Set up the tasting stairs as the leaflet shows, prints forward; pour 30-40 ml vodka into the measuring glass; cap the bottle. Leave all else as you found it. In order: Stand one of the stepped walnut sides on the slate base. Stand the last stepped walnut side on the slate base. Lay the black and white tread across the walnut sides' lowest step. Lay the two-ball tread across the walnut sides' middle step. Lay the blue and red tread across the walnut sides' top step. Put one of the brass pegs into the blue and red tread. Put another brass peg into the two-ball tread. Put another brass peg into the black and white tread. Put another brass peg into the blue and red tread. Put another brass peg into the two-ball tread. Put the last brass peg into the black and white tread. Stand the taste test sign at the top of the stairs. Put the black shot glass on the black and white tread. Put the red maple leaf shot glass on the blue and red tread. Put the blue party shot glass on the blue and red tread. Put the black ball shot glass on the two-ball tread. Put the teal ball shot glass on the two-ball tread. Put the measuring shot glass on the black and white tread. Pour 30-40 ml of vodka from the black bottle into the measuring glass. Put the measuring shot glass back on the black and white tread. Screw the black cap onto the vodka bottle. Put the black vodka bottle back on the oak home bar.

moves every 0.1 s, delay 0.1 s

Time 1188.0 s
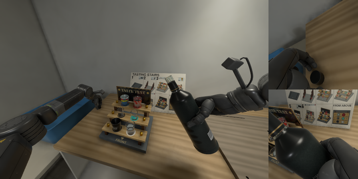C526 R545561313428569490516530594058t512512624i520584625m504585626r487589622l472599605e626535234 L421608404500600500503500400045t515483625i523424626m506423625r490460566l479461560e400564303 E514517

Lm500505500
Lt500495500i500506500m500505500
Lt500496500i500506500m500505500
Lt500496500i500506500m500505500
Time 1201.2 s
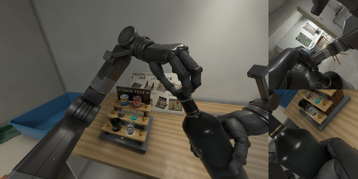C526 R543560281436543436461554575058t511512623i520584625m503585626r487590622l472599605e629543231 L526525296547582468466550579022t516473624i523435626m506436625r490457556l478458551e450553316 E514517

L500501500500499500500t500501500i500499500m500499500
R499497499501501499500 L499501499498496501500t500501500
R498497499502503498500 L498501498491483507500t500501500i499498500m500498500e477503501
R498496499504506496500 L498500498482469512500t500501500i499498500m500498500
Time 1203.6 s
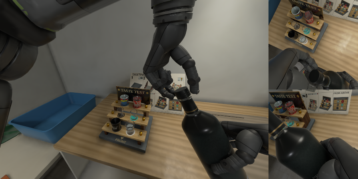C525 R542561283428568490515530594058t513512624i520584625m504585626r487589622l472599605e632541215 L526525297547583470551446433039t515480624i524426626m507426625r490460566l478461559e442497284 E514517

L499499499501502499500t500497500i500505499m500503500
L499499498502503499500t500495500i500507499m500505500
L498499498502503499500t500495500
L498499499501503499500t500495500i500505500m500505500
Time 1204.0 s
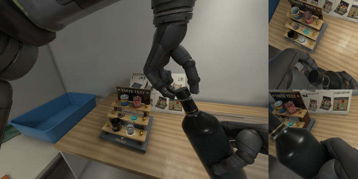C525 R542561283428568489515530594058t512512624i520584625m504585626r487589622l472599605e632541215 L526525297547583470550446432035t515479624i524429625m507428625r490460566l478461559e442497284 E514517

R499497500499499499500 L498498499502503498500t500496500i500504500m500505500
L498499499504507497500t500501500i500499500m500505500
R500497499498496500500 L498499499511519492500t500498500i499501500m500501500
R500497499496494501500 L498499499518532488500t500485496i499507498m499505497r500500499l500499499e469512510
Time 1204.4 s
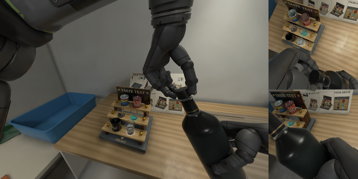C525 R542561283428568488514531594058t512512624i520584625m504585626r487590622l472599605e632541216 L526525297547583470546447428027t515475625i524433626m507433626r490460566l478461559e440498285 E514517

R499496500495493502500 L497499499522539485500t502472490i498513496m499510495r500500497l501500497
R498496500495492502500 L498499499523541484500t502466486i498518494m499514493l501499497
R499497499496492501500 L498499499523540484500t502467486i497519494m500515494r500500497e465530519
R500497499496492501500 L498499499523540484500t502468487r500500497l501499498
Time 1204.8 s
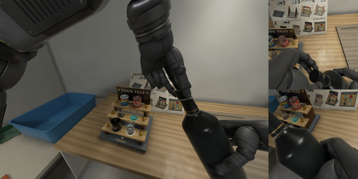C525 R542561283427564477504537593058t512512624i520584625m504585626r487590622l472599605e632542218 L526525297547582469491469405023t516471624i524433625m506435624r490460563l479461557e426506291 E514517

R500497499496492502500 L498499498523540484500l500500498
R499497499495492502500 L498499499523541484500r500500497l500500498
R499497500495493502500 L498499500523541484500e487545522
R500497500495493502500 L498499500523541484500r500499497l500499498
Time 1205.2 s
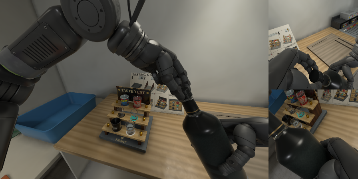C525 R543561282427560465492542590058t511512624i520584625m504585626r487590622l472599605e632543220 L526526296547583469436507423022t516472624i523433625m506435625r490460561l479460555e416521300 E514517

R500497499496492502500 L498499499523540484500
R499497499496492502500 L499499499523541484500
R499497499495493502500e498497509 L499500500523541484500t501468487r500499498l500499498
R500497499495493502500 L499500500523541484500
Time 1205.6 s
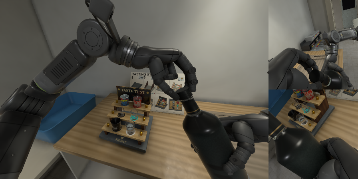C526 R543560282429554454480547586058t511512624i521584625m504585626r487590622l472599605e631543224 L526525296547582469412542478022t516472624i523433625m506435625r490459558l479459553e417540309 E514517

R500497499495492501500 L499499499523541484500
R500497499496492501500 L499499498523540485500r499499499e547519511
R499498499497494501500 L499499499519533487500
R499497499497496501500 L499499498514526490500
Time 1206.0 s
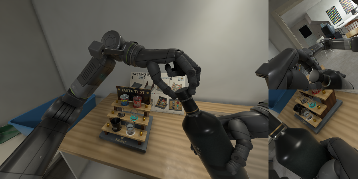C526 R543560281433548443469552580058t511512624i521584625m504585626r487590622l472599605e630543228 L526526296547582468430557543022t515472624i523433625m506435625r490458556l478458551e434554316 E514517

R499497499498497501500 L499499498511520493500
R499497499498497500500 L498499499510516494500
R499498499499497500500 L498499499509514495500
R498497500499498500500 L498499499507512496500e514493499
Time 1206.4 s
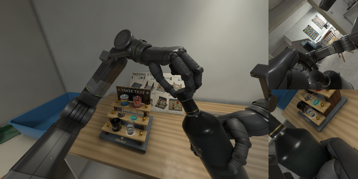C526 R543560281435544438464554576058t511512624i521584625m504585626r487590622l472599605e630543230 L526526296547582468455554571022t515472624i523433625m506435625r490458556l478458551e445555316 E514517

R499497500 L499498499504507497500
R499497499
R499497499500499499500 L498499498
hold
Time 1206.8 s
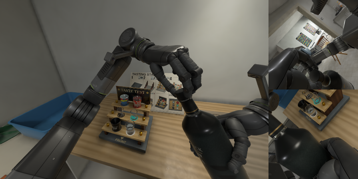C526 R543560281436543437462554575058t511512624i521584625m504585626r487590622l472599605e629543231 L526526297547582468466551579022t516472624i523433625m506435625r490458556l478458551e449553316 E514517

L498499499
hold
Lt500468487m499514494r500499500
L498499499501501500500
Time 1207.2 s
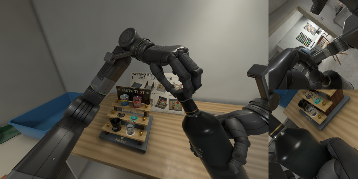C526 R543560281437543436462554575058t511512624i521584625m504585626r487590622l472599605e629543231 L526526296547582468465551579022t516472624i523433625m506435625r490458556l478458551e449553316 E514517

L498499499504506498500
L499499499507511496500
L499499498506510496500
Lt498468486m501513494
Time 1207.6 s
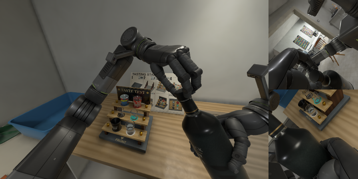C526 R543560281437543436462554575058t512512624i520584625m504585626r487590622l472599605e629543231 L526526297547582468473548584022t517472624i523433625m505436625r490457556l478458551e452552316 E514517

hold
hold
hold
L499499499504507497500t496469487i498520493
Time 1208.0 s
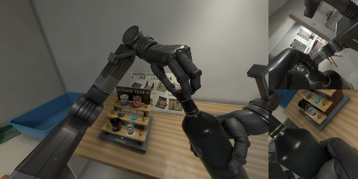C526 R543560281436544436462554575058t512512624i520584625m503585626r487590622l472599605e629543231 L526526296547582468477546586022t517471624i523433626m506436625r490457556l478458551e453552316 E514517

L499499499507513495500
L499499498506510497500
hold
R498497499500499500500
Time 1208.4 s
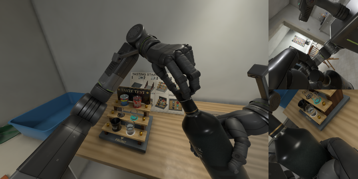C526 R543560281436544436462554575058t512512624i520584625m503585626r487590622l472599605e629543231 L526526296547582468488542590022t518472624i523433626m506436625r490457556l478458551e457551315 E514517

L497499499501501499500t494469487
hold
hold
Lt497476491i499515495m500510496
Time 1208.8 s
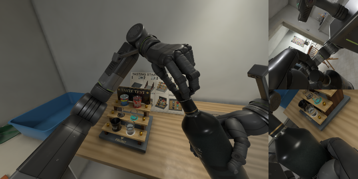C526 R543560281436544436462554575058t512512624i520584625m503585626r487590622l472599605e629543231 L526526296547582468489541590022t518472624i523433626m506436625r490457556l478458551e457550315 E514517

Lt498492498i500505499m500503499
Lt500501500i500499500m500499500
Lt499501500m500498500
Lt499502500i499498500m500498500
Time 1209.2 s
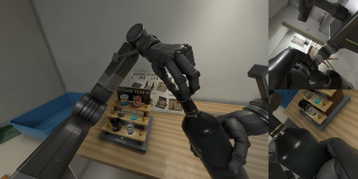C526 R543560281436543436461554575058t512512624i520584625m503585626r487590622l472599605e629543231 L526526296547582468489541590024t519473624i524432626m505435625r490457556l478458551e457550315 E514517

Lt499502500i500498500m500498500
Lt499506500i500495500m500494500r500501501l500501501
Lt498507500i500494500m501491500r500500503l501502503
Lt498505500i500496500m501492500r500501504l501502505
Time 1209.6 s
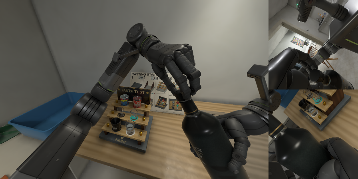C526 R543560281437543436461554575058t512512624i520584625m503585626r487590622l472599605e629543231 L526526296547582468489541591029t518475624i523429626m505433625r490457556l478458551e457550315 E514517

Lt498503500i500499499m501497500r500503505l500501503
Lt498501500r500503504l500500502
Lr500502504l500500502
L498498499498497501500t499500500r500500502
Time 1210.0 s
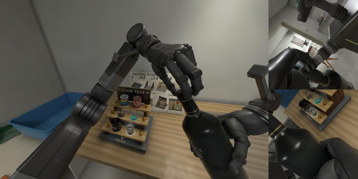C526 R543560281437543436461554575058t511512624i520584625m503585626r487590622l472599605e629543231 L526526296547582468489541591041t516481624i523425625m506425625r490460562l478461555e457550315 E514517

L497498498491484506500r500500502
L495498498484469511500r500500502l501500502e459511505
Rt508537492i499476497m502485497r501495500 L495498499479461514500e448509503
L496498499478459515500r500499501e447503499
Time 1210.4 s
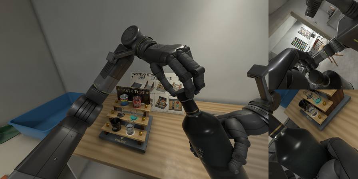C526 R543560281436543436461554575058t511512624i520584625m503585626r487590622l472599605e629543231 L526526296547583469474547584041t515481624i523425625m506425625r490460564l478461557e449553316 E514517

L498499499477460514500r500499501l500500501e451497496
L499499498477460514500l500500501
L499499499477460514500
L498498498477460514500
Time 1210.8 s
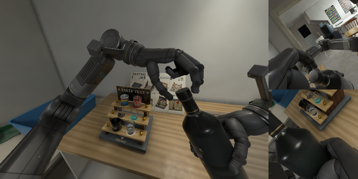C526 R543560281437543436461554575058t512512624i520584625m505585626r488590622l472599605e630543231 L526525296547583469422555529041t515481624i523425625m506425625r490460566l479461559e429551314 E514517

L498498498477459514500e465459478
L498498499479462513500
L498497499487475508500
R500498500500501498500 L499499500495490503500
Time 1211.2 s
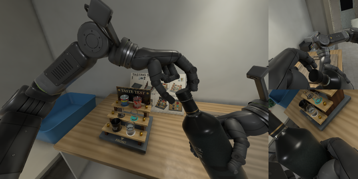C525 R543560281436543436461554575058t512512624i520584625m505585626r488590622l472599605e630543231 L526526296547582469412540472041t515481624i523425625m506425625r490460566l479461559e415537307 E514517

hold
hold
L500499500499501502500
L502498500498502503500
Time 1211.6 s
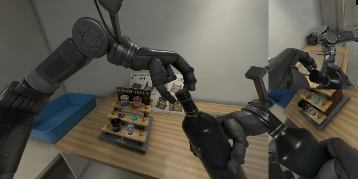C525 R543561282436543436462554575058t512512624i520584625m505585626r488590622l472599605e630544232 L526526297548582469416532456041t515481624i523425625m506425625r490460566l479461559e414534305 E514517

hold
hold
hold
L498499499
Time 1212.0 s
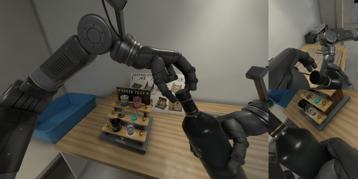C525 R543561281436543436462554575058t512512624i520584625m505585626r488590622l472599605e629544232 L527526297545583467415529457041t515481624i523425625m506425625r490460566l479461559e416534306 E514517

Lt500497500i501501500m500502500
Rt509537492m500485497 Lt500495500i501504500m500504500
hold
Lt500496500m500504500
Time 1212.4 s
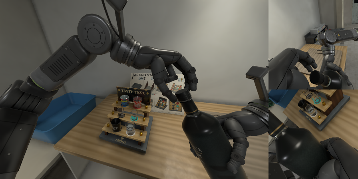C525 R543561281436543436462554575058t512512624i520584625m505585626r488590622l472599605e630544232 L527526297545583467415529457037t515479624i524426625m506427625r490460566l479461559e416534306 E514517

Lt500496500i500503500m500504500
Lt500496500i500503500m500504500
Lt500496500i500503500m500504500
Lt500501500i500503500m500499500
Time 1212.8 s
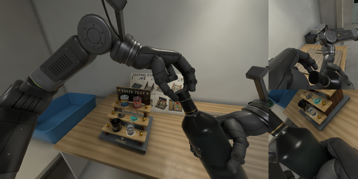C525 R543561281436543436462554575058t513512624i520584625m504585626r488589622l472599605e630544232 L527526297545583467415529457028t515475624i524431625m506432625r490460566l479461559e416534306 E514517

Rt506537492i500476497 Li500503501
Li500503501
Li500504500
Li499506500
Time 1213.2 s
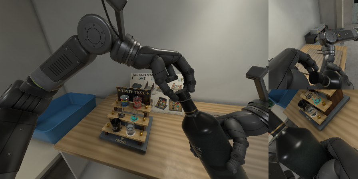C525 R543561281436543436462554575058t513512624i520584625m504585626r488589622l472599605e630544232 L527526297545583467415529457028t515476625i524434626m506431625r490460566l479461559e416534306 E514517

R499497499 Lt501489498i499505499m500504499r500500499l500500499
Lt501481496i498507498m500507498r500500497l501500497
L499499499501501500500t501481495
L499499499505508497500t501482495i498510497m499508498r500500497
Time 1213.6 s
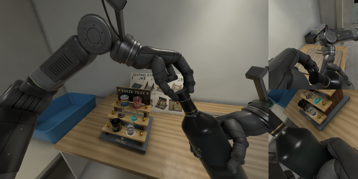C525 R543561281436543436462554575058t513512624i520584625m504585626r488589622l472599605e630544232 L527526297545583467415529457025t515475624i524436626m506432625r490460566l478461559e416534306 E514517

L499500499508514494500t502479494i499513496m499510497r500500497l501500498
L498500500506511495500t501476492i498515495m499511496l500500498
Lt500473490i498516494m500512495r500500497l500500498
R499496499501499500500 Lt499470488i497517494m500513495r500500497l500500498
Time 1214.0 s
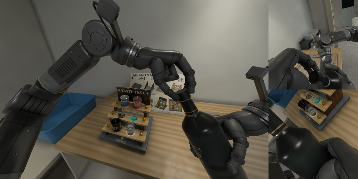C525 R543561281436543436462554575058t513512624i520584625m504585626r488589622l472599605e630544231 L527526298545583467412537471022t518472624i524436626m505434625r490460562l479461555e418538308 E514517

Lt499467486i497519493m500514494l500499498
R499497499 Lr500499497l500499498
Rt504536492 L499500499501502499500l500499498
L499500499505510496500t498468486i498519493
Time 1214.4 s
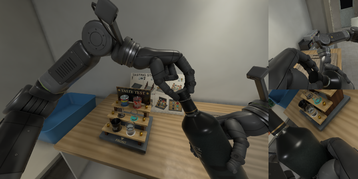C525 R543561281436543436461554575058t513512624i520584625m504585626r487589622l472599605e630544232 L527526297545583467412537472021t518471624i523436626m505434624r490460559l479460553e418539309 E514517

L499500499509517493500e511518509
L499500499508514494500t496468486r499499499l500499499
hold
Lt492469487
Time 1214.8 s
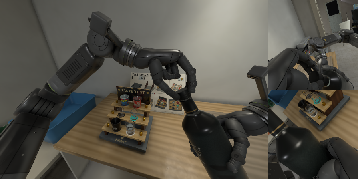C526 R543560281436543436462554575058t513512624i520584625m504585626r487589622l472599605e630544231 L527526297545583467411545490021t522471624i524435626m505435624r490459557l478459551e420543310 E514517

Lt491469487r500498499
hold
Lt490469487
Lt495484495i499510497m501507498r500501500
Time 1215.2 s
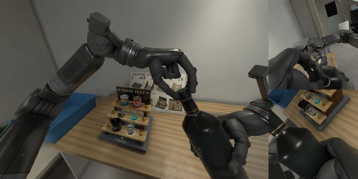C525 R543560281436544437462553575058t513512624i519584625m504585626r487589622l472599605e630544231 L527526297546583468411545490021t522471624i524435626m505435624r490457556l478458551e420543311 E514517

Lt501500500i500501500m500501500
Lt500501500i500499500m500499500
Lt499501500i500499500m500498500
L499499499500501500500t498501500i500498500m500497500
